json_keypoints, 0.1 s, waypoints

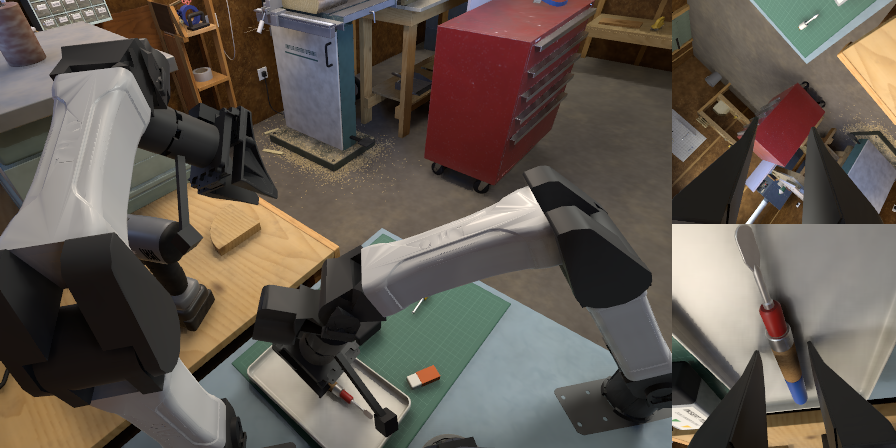R 167 138 1, 31 22 -93, -64 77 -3, 36. L 324 193 261, 30 -68 -66, 49 71 -51, 40. Camera -136 141 600, 74 -8 -67, -17 -98 -6
{"right": {"points": [130.3, 111.3, 112.1, 185.2, 116.4, 1.9, 149.2, 159.8, 0.4]}, "left": {"points": [287.1, 274.9, 340.8, 338.1, 214.2, 245.9, 309.0, 171.8, 276.2]}}

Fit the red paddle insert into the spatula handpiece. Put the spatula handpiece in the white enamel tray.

{"right": {"points": [123.3, 110.0, 201.9, 162.5, 104.9, 85.3, 126.6, 147.2, 84.6]}, "left": {"points": [285.9, 274.2, 340.0, 337.3, 213.3, 245.5, 307.9, 171.0, 275.6]}}
